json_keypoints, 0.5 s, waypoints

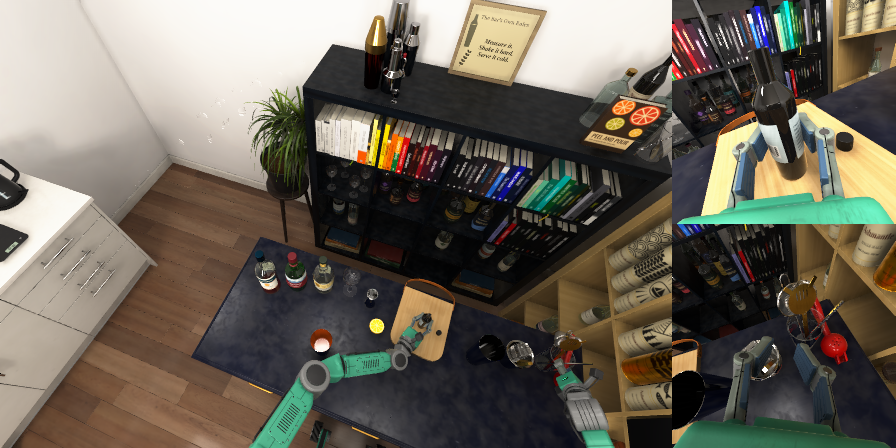R 656 -555 248, 73 -16 -67, -46 -84 -30, 29. L 736 -131 71, 90 -42 -9, -42 -91 0, 29. Base. Camera 249 120 1370, 52 16 -84, 31 -95 2
{"right": {"points": [568.8, -535.1, 327.7, 667.4, -534.1, 255.1, 644.9, -575.0, 240.5]}, "left": {"points": [627.4, -80.7, 81.7, 725.7, -153.0, 70.9, 746.3, -108.3, 70.9]}, "base": [0.0, 0.0, 0.000]}

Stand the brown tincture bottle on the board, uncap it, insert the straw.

{"right": {"points": [574.3, -625.6, 308.8, 676.5, -632.9, 241.7, 650.5, -670.3, 224.0]}, "left": {"points": [627.5, -80.7, 81.6, 731.8, -139.9, 70.9, 740.2, -121.6, 70.9]}}
